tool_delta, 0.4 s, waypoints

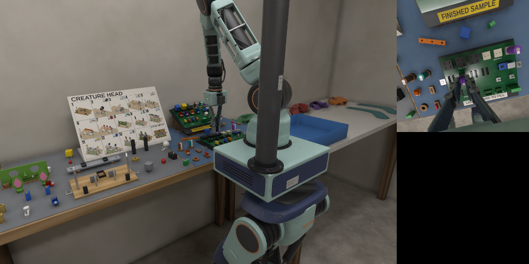R 73 369 1111, 0 100 0, 82 0 58, 14. Base. Camera 448, -1 33 94, 100 3 0

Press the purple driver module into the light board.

R498497512500500502486 B500500500
